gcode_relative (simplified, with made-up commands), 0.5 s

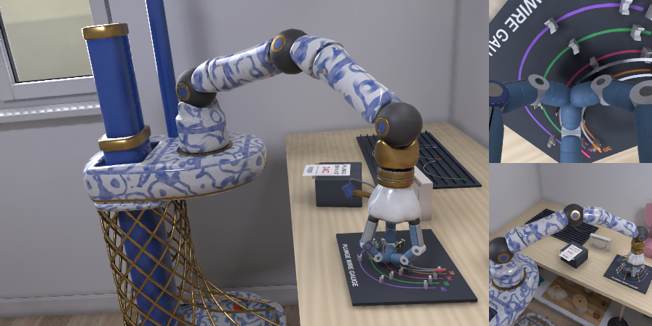R 470 -471 22, -6 -6 -100, 94 33 -7, 0, tips 0 -9 133, 7 4 133, -6 4 133. Base. Camera 308 -1174 480, -11 94 -33, 99 8 -10

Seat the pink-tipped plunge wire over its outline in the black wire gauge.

G91 G1 X0.3 Y0.1 Z-5.0 A0.0 B0.0 C0.0 S0.0
